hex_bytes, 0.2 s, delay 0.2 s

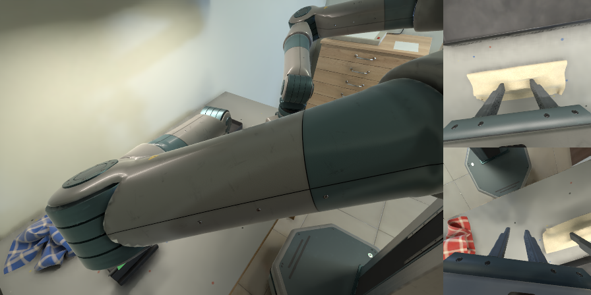R 171 536 541, -7 100 5, -93 -4 -38, 40. L -33 572 441, 0 100 0, 63 0 78, 70. Base. Camera 1378, -3 67 74, 100 5 0

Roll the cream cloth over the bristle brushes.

800800800800800800B088197FE800800800800740800800800
